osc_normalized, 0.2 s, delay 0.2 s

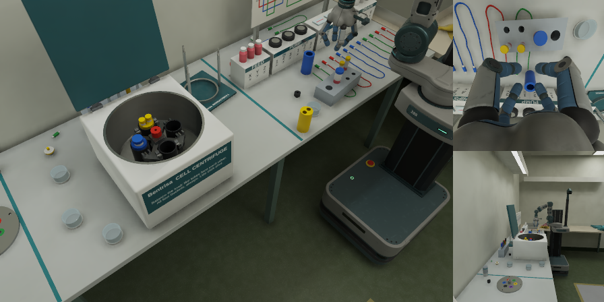R 139 -426 206, 0 0 -100, 75 -66 0, 44, tips 0 -31 157, 31 0 157, 0 31 157, -32 0 157. Base. Camera 1267 300 1053, -39 -51 -77, -78 62 -1

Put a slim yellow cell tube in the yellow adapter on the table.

[-0.132, 0.066, -0.100, 0.000, 0.000, 0.000, 0.45, 0.000, 0.000, 0.000, 0.000, 0.000, 0.000, 0.000, 0.000, 0.000, 0.000, 0.000, 0.000, 0.000, 0.000, 0.000]
